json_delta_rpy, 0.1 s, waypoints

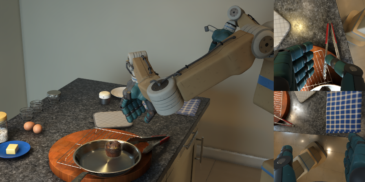R 622 7 281, -1 42 -91, 73 -62 -30, 156, tips 0 -96 181, 43 93 184, 14 93 184, -14 93 184, -43 93 184. L 428 476 161, 16 -15 -97, -89 -46 -7, 34, tips 0 31 180, 43 -29 183, 14 -29 183, -14 -29 183, -43 -29 183. Camera -1079 1159 908, 86 -37 -36, -39 -92 2

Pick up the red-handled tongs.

{"right": {"position": {"x": 0.4, "y": 0.4, "z": 0.2}, "rotation": {"roll": 0.1, "pitch": -0.1, "yaw": 0.0}}, "left": {"position": {"x": -1.6, "y": 2.7, "z": -0.2}, "rotation": {"roll": 0.4, "pitch": -0.7, "yaw": 0.6}, "thumb": {"thumb_x": 0.0, "thumb_y": 0.6, "thumb_z": 0.2}, "index": {"index_x": 0.0, "index_y": 0.1, "index_z": 0.1}, "middle": {"middle_x": 0.0, "middle_y": 0.1, "middle_z": 0.1}, "ring": {"ring_x": 0.0, "ring_y": 0.1, "ring_z": 0.1}, "little": {"little_x": 0.0, "little_y": 0.1, "little_z": 0.1}}}
